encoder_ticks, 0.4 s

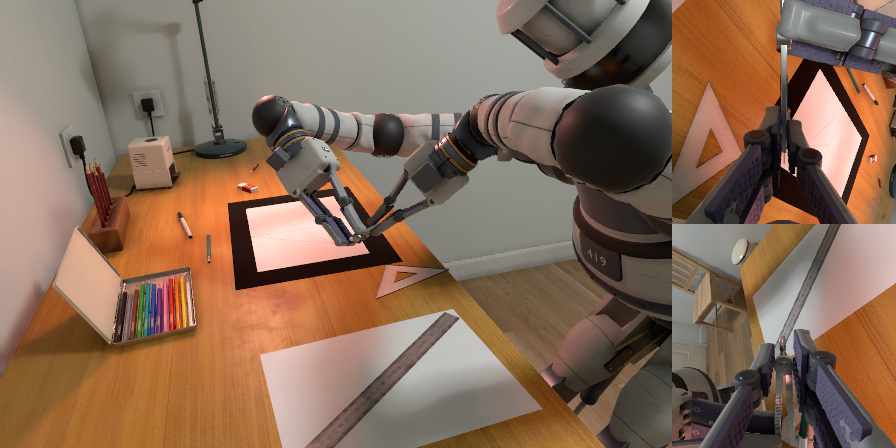R joints 117 29 115 65 130 95 -10, 480 -54 882, -32 73 -60, 69 -25 -68, 16. L joints 149 8 86 117 70 73 -16, 414 -103 862, 63 -32 -71, 47 -57 67, 4. Torso joints 310. Camera 633 573 1201, -19 -88 -43, -97 24 -6
3383,2380,3360,2793,3523,3126,1939,16,3746,2138,3026,3385,2843,2880,1864,4,310

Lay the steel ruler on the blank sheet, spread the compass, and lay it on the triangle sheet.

3384,2380,3361,2792,3523,3126,1939,8,3713,2232,3066,3402,2904,2797,1758,0,310
